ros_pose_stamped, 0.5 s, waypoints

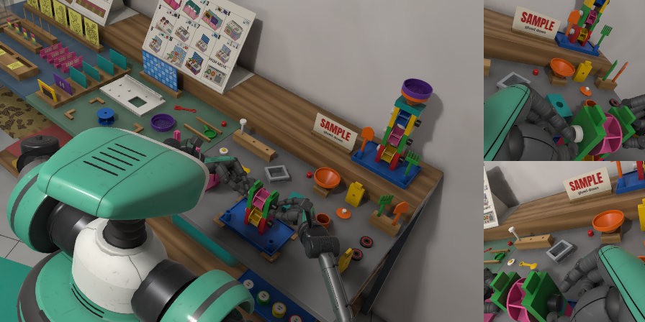R 534 -59 125, -3 86 -50, 100 3 -1, 15, tips 15 26 125, 15 67 125, 6 44 71, -10 40 64, -21 39 58. L 522 51 128, 0 -87 -49, -100 0 0, 0, tips 15 -37 125, 16 -57 126, 6 -43 74, -10 -40 66, -22 -39 60. Base. Camera -260 -454 1079, 61 41 -67, 63 -77 10
right_pose: {position: {x: 0.5341, y: -0.0585, z: 0.1250}, orientation: {x: -0.607, y: -0.619, z: -0.344, w: 0.360}}
right_gripper: {position: 0.0148}
right_thumb: {thumb_x: 0.0153, thumb_y: 0.0257, thumb_z: 0.1246}
right_index: {index_x: 0.0153, index_y: 0.0674, index_z: 0.1255}
right_middle: {middle_x: 0.0064, middle_y: 0.0437, middle_z: 0.0710}
right_ring: {ring_x: -0.0097, ring_y: 0.0400, ring_z: 0.0641}
right_little: {little_x: -0.0215, little_y: 0.0392, little_z: 0.0584}
left_pose: {position: {x: 0.5218, y: 0.0514, z: 0.1283}, orientation: {x: 0.610, y: -0.613, z: 0.356, w: 0.355}}
left_gripper: {position: 0.0000}
left_thumb: {thumb_x: 0.0151, thumb_y: -0.0372, thumb_z: 0.1245}
left_index: {index_x: 0.0159, index_y: -0.0567, index_z: 0.1258}
left_middle: {middle_x: 0.0063, middle_y: -0.0433, middle_z: 0.0744}
left_ring: {ring_x: -0.0100, ring_y: -0.0402, ring_z: 0.0660}
left_little: {little_x: -0.0217, little_y: -0.0389, little_z: 0.0598}
base: {forward: 0.0000, left: 0.0000, turn_left: 0.000}

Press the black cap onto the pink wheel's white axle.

right_pose: {position: {x: 0.5289, y: -0.0742, z: 0.1249}, orientation: {x: -0.607, y: -0.619, z: -0.344, w: 0.360}}
right_gripper: {position: 0.0143}
right_thumb: {thumb_x: 0.0153, thumb_y: 0.0254, thumb_z: 0.1246}
right_index: {index_x: 0.0148, index_y: 0.0672, index_z: 0.1251}
right_middle: {middle_x: 0.0065, middle_y: 0.0437, middle_z: 0.0737}
right_ring: {ring_x: -0.0096, ring_y: 0.0399, ring_z: 0.0657}
right_little: {little_x: -0.0211, little_y: 0.0392, little_z: 0.0589}
left_pose: {position: {x: 0.5218, y: 0.0514, z: 0.1282}, orientation: {x: 0.610, y: -0.613, z: 0.356, w: 0.355}}
left_thumb: {thumb_x: 0.0153, thumb_y: -0.0377, thumb_z: 0.1240}
left_index: {index_x: 0.0156, index_y: -0.0566, index_z: 0.1258}
left_middle: {middle_x: 0.0063, middle_y: -0.0434, middle_z: 0.0745}
left_ring: {ring_x: -0.0100, ring_y: -0.0403, ring_z: 0.0664}
left_little: {little_x: -0.0210, little_y: -0.0388, little_z: 0.0596}
base: {forward: -0.0001, left: -0.0003, turn_left: 0.000}
